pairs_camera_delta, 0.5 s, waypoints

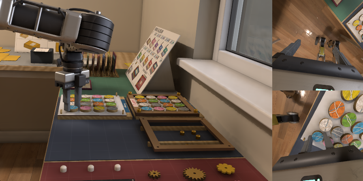R -214 51 1054, -7 96 27, 57 -18 80, 36. L -466 -243 1232, -7 96 27, 62 26 -74, 110. Base. Camera 384, 7 -96 -27

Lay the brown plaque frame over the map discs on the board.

R: position x=+0 y=+0 z=+0 grip=+15 | L: position x=+0 y=+0 z=+0 | base forward=+0 left=+0 turn_left=+0.0
